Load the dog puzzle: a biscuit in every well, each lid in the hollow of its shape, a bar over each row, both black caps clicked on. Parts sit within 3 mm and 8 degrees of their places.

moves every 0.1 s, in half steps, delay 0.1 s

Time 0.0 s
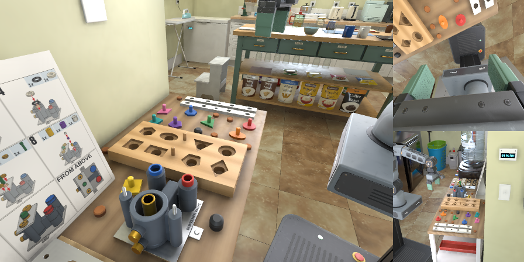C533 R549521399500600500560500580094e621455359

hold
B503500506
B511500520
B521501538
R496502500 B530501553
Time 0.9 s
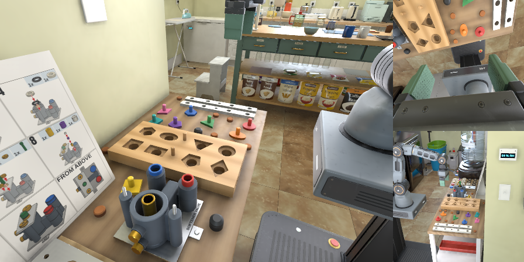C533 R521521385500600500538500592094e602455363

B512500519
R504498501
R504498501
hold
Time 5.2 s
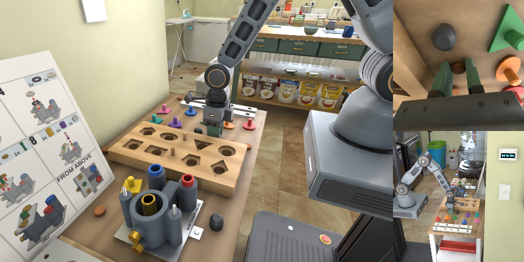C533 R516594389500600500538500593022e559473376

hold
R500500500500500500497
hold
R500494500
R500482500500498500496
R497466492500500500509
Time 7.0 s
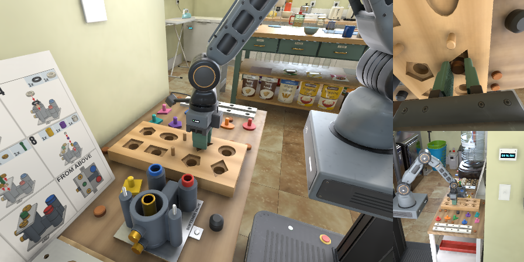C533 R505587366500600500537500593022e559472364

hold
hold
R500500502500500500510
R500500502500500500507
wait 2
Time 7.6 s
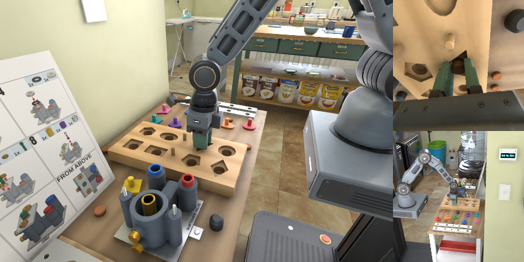C533 R505586366500600500537500593030e559472364

R500498500
R500486500
R501474506
R508462529
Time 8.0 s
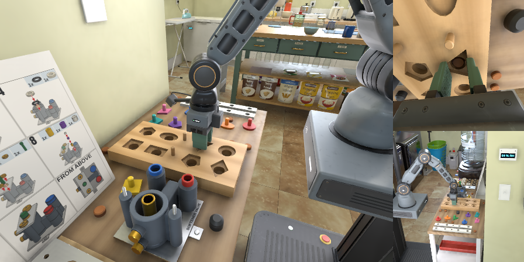C533 R506584367500600500537500593029e560470364

R513458557
R520468580
R526484594
R527492601
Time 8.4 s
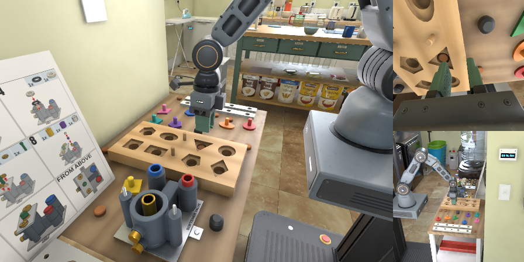C533 R510577383500600500537500593029e567467371

R527494603
R527494601
R527496601
R527498601
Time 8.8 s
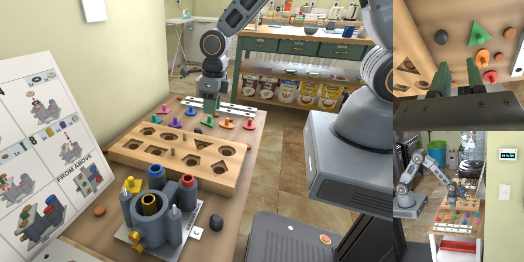C533 R515576402500600499537501593029e569467380

R524504598
R520520578
R515536555
R508536529
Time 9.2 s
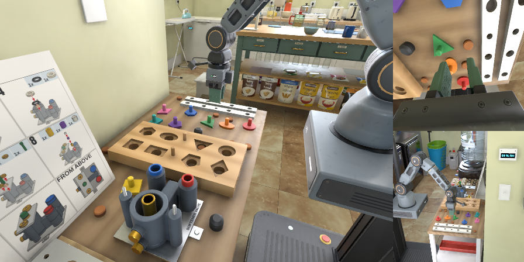C533 R519578420500600499537501593029e569470389

R501526510
R500514502
hold
hold
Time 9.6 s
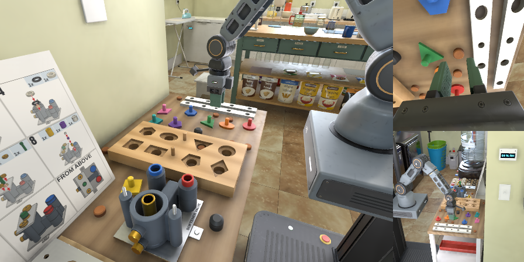C533 R520583423500600500537500593029e567472390

hold
R500514498
R500530500
R500544500
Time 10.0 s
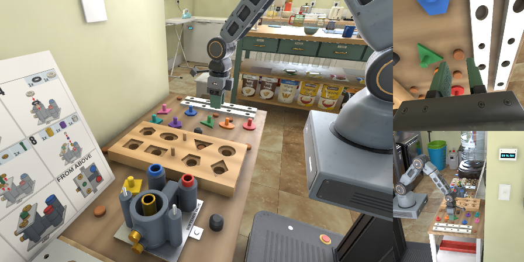C533 R520587423500600500537500593029e566474391

R500546500
R502536500
R500522500
R500510500
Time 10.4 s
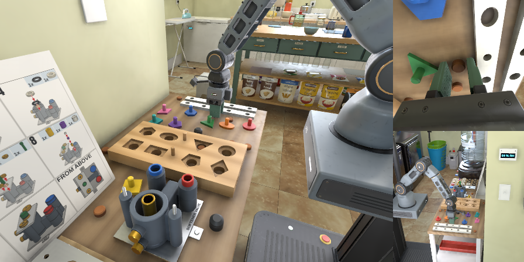C533 R520594423500600500537500593029e562478394

hold
hold
R500498500500500502497
hold
hold
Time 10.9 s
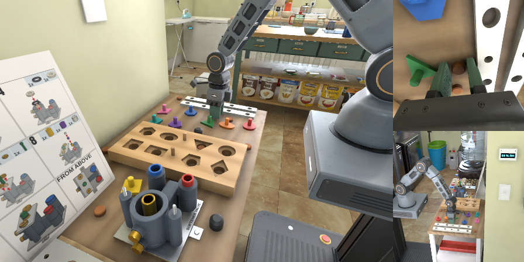C533 R520594423500600500537500593029e562478394

R500500500500500500497
hold
R500500500500500500497
hold
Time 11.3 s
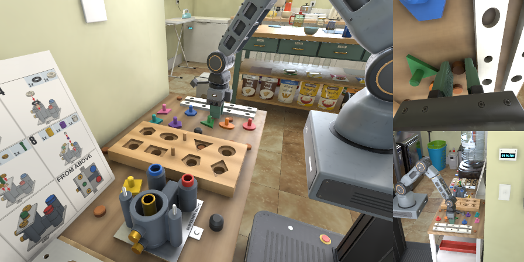C533 R520594423499600500537500593022e562478394

hold
R502498500
R500488500
R498474498
R488454487
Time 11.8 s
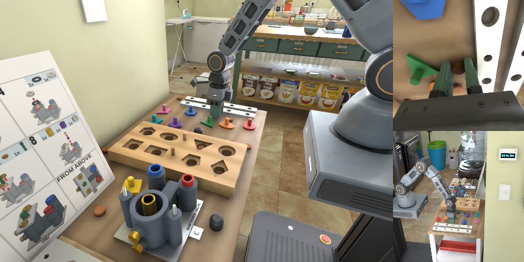C533 R520592423499600500537500593022e563476393

R476440471
R460450451
R445466434500500498500
R438482425
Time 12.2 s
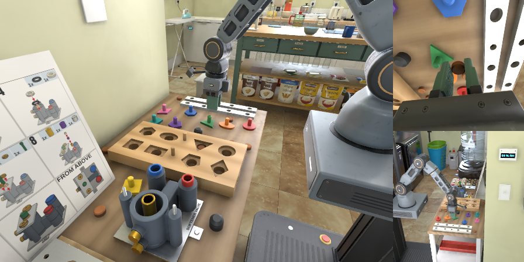C533 R512581413500600500537500593022e564472385

R436488423
R438492423
R438494425
R436494423
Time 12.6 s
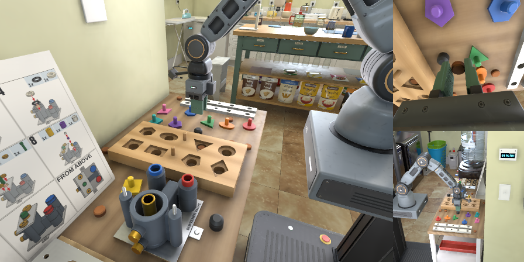C533 R500579398501600500537500593022e558474377

R436494423
R439500427
R443508430
R459526449
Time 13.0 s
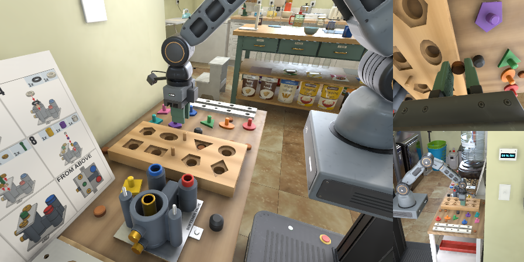C533 R486579382501600500537500593022e551479370

R476540469
R488536487
R498524496
R500512502
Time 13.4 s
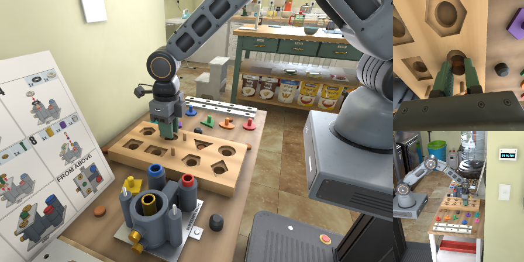C533 R482586376501600500537500593022e547484369

R500504502
hold
hold
R500500500500500500507
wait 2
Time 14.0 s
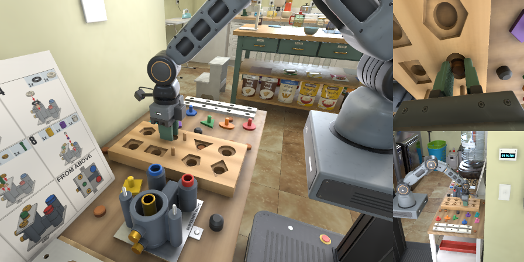C533 R482587376500600500537500593022e547484369

hold
hold
hold
R500492502
R500480502
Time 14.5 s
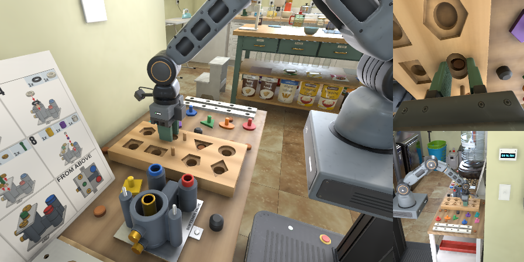C533 R482586376500600500537500593029e547484369

R500466518
R500458546500500502500
R501462576502500504500
R502478597502500504500
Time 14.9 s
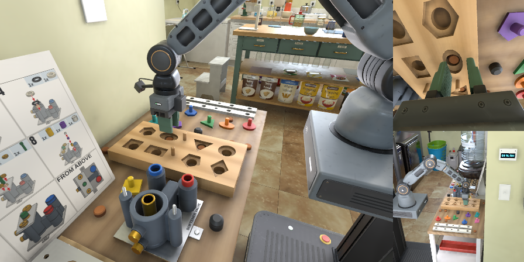C533 R482578385499600501537500593029e550481372

R503490604500500504500
R501496609500500504500
R501496609502500504500
R501496609502500504500
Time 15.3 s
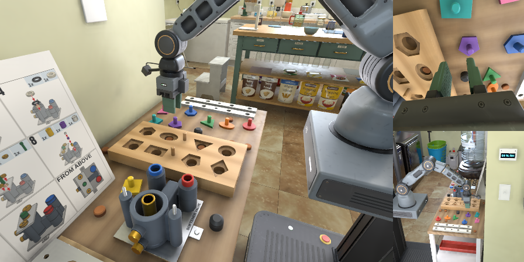C533 R482577409496600501537500593029e551483383

R503496608502500504500
R504496610502500504500
R501496609502502504500
R501496609502502504500
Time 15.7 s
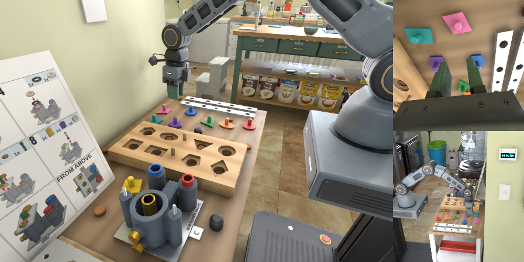C533 R483576432493600502537501593029e552489394

R503498608503500506500
R503500606503500506500
R501512593502500504500
R501530570502500504500
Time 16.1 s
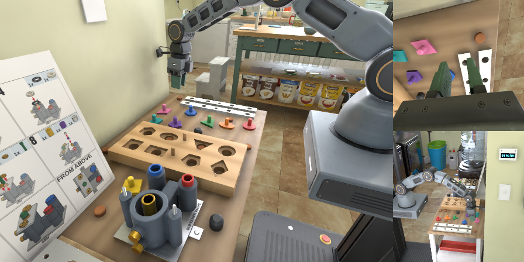C533 R483576455490599503537501593029e552500405

R501538542
R500532518
R499520504
R498508500
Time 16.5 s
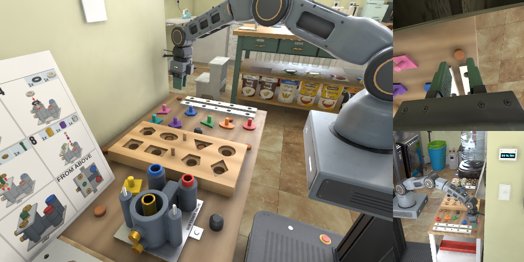C533 R483583461489599504537501593029e551507408

hold
hold
R500514500
R500530500
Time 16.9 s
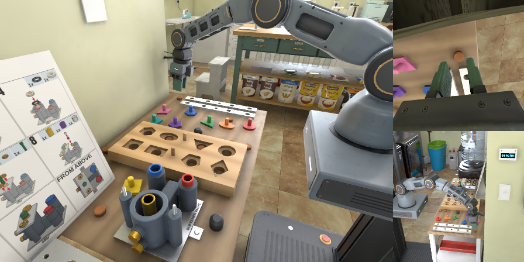C533 R483583461489599504537500593029e551507408

R500544498
R500544498502500500500
R500536498
R500522500
